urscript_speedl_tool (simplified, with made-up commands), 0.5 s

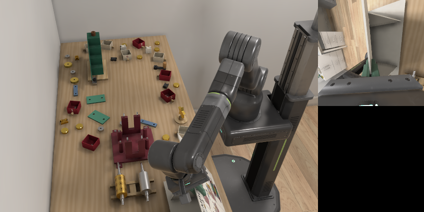R 140 862 573, 49 87 10, -85 50 -16, 3. Base. Camera 1097, 1 67 74, 100 -2 0

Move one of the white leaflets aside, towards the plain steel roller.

speedl(in_tool([0.004, 0.012, 0.021, -0.01, 0.01, 0.02]), a=5)
rq_move(172)
set_base([0.000, 0.000, 0.000])
